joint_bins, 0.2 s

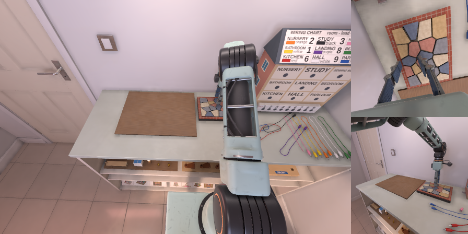R joints 1 64 -17 58 18 61 72, 675 -111 59, 0 0 -100, -100 0 0, 54. Torso joints 437. Base. Camera -4 137 706, 62 2 -78, 3 -100 0

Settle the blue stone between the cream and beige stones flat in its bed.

130 118 127 138 127 127 123 174 128 128 128 128
